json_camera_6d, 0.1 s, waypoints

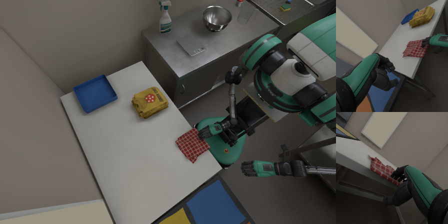R 253 180 1152, -64 52 57, -69 -6 -72, 65, tips 15 7 124, 21 86 125, 4 87 125, -12 87 122, -27 87 110. L 429 297 888, -30 39 87, 95 22 23, 29, tips 15 -25 124, 21 -68 126, 4 -69 125, -13 -69 122, -27 -70 109. Base. Camera 1916, 5 -43 -90
{"right": {"position": [0.253, 0.180, 1.152], "rotation": [0.341, 0.854, -0.393, -0.687, -0.059, -0.724], "gripper": 0.065, "thumb": [0.015, 0.007, 0.124], "index": [0.021, 0.086, 0.125], "middle": [0.004, 0.087, 0.125], "ring": [-0.012, 0.087, 0.122], "little": [-0.027, 0.087, 0.110]}, "left": {"position": [0.429, 0.297, 0.888], "rotation": [0.097, -0.894, 0.438, 0.949, 0.216, 0.230], "gripper": 0.029, "thumb": [0.015, -0.025, 0.124], "index": [0.021, -0.068, 0.126], "middle": [0.004, -0.069, 0.125], "ring": [-0.013, -0.069, 0.122], "little": [-0.027, -0.070, 0.109]}, "base": [0.000, 0.000, 0.000]}

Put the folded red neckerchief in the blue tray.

{"right": {"position": [0.249, 0.179, 1.146], "rotation": [0.340, 0.857, -0.386, -0.688, -0.053, -0.724], "gripper": 0.044, "thumb": [0.015, 0.020, 0.124], "index": [0.021, 0.075, 0.125], "middle": [0.004, 0.076, 0.125], "ring": [-0.012, 0.076, 0.122], "little": [-0.028, 0.079, 0.109]}, "left": {"position": [0.428, 0.297, 0.888], "rotation": [0.095, -0.895, 0.436, 0.950, 0.212, 0.229], "gripper": 0.029, "thumb": [0.015, -0.024, 0.124], "index": [0.021, -0.068, 0.126], "middle": [0.004, -0.069, 0.126], "ring": [-0.013, -0.068, 0.122], "little": [-0.027, -0.070, 0.109]}, "base": [0.000, 0.000, 0.000]}
